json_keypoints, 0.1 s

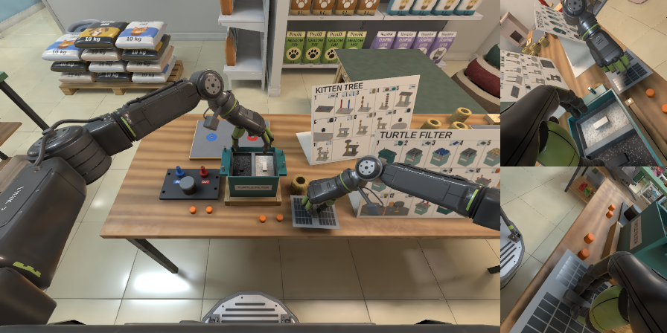R 413 -211 47, -1 0 -100, -1 100 0, 10, tips 15 33 125, 23 59 125, 6 58 126, -10 41 59, -22 40 53. L 532 -4 212, -1 0 -100, 0 100 0, 67, tips 15 -6 124, 23 -88 126, 7 -88 126, -10 -40 66, -21 -39 60. Base. Head 0 52. Camera 100 -2 681, 61 0 -79, 0 -100 0
{"right": {"points": [413.7, -212.0, 166.6, 412.8, -226.7, 46.5, 412.6, -196.3, 46.6], "thumb": [14.7, 33.3, 124.8], "index": [23.3, 59.3, 125.0], "middle": [6.1, 57.9, 125.8], "ring": [-10.3, 41.5, 58.7], "little": [-21.6, 40.2, 53.5]}, "left": {"points": [532.7, -4.6, 331.9, 531.6, 39.0, 212.0, 531.9, -47.8, 211.8], "thumb": [15.1, -6.0, 124.3], "index": [23.4, -87.9, 125.7], "middle": [6.7, -87.7, 125.5], "ring": [-9.8, -40.2, 65.9], "little": [-21.0, -38.8, 59.6]}, "base": [0.0, 0.0, 0.000], "head": [0.000, 0.909]}

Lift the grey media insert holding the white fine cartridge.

{"right": {"points": [412.9, -212.0, 156.2, 411.7, -221.5, 36.2, 411.7, -201.5, 36.2], "thumb": [14.2, 40.1, 122.9], "index": [23.6, 57.7, 124.7], "middle": [5.8, 53.5, 123.9], "ring": [-10.5, 41.7, 58.4], "little": [-21.2, 40.2, 53.5]}, "left": {"points": [533.0, -12.9, 320.7, 532.3, 30.8, 200.8, 531.8, -55.9, 200.6], "thumb": [15.2, -5.6, 124.7], "index": [23.9, -88.2, 125.4], "middle": [6.6, -87.9, 125.2], "ring": [-9.9, -40.3, 65.7], "little": [-20.7, -38.8, 59.5]}, "base": [0.0, 0.1, 0.000]}
